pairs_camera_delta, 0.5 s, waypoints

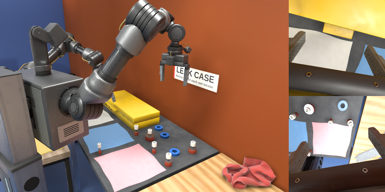R 132 -70 927, -1 94 34, 78 22 -59, 110. L -234 10 1393, 23 85 47, 56 28 -78, 110. Base. Camera 1427, 1 -94 -34

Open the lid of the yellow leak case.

R: position x=+0 y=+0 z=+0 | L: position x=-7 y=+17 z=-5 rotation rx=+1.0 ry=+2.8 rz=-0.8 | base forward=+0 left=+0 turn_left=+0.0
